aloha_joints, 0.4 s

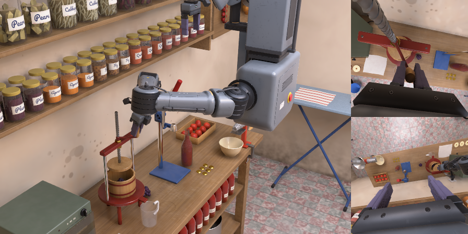R joints 158 7 -139 73 79 109 -64, 390 -41 1765, 0 0 -100, 0 100 0, 94. L joints 103 50 -105 115 -72 -13 -27, 514 238 1334, 35 -1 -93, -1 -100 1, 24. Torso joints 753. Base. Camera -548 1627 2267, 47 -77 -44, -85 -52 0
[1.800, 0.875, -1.836, 2.013, -1.262, -0.227, -0.470, 0.25, 2.754, 0.115, -2.426, 1.275, 1.385, 1.910, -1.114, 1.00, 0.753, 0.000, 0.000, 0.000]

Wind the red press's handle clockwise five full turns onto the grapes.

[1.811, 1.097, -1.840, 2.003, -1.246, -0.201, -0.698, 0.23, 2.753, 0.117, -2.421, 1.272, 1.372, 1.915, -1.123, 1.00, 0.752, 0.000, 0.000, 0.000]
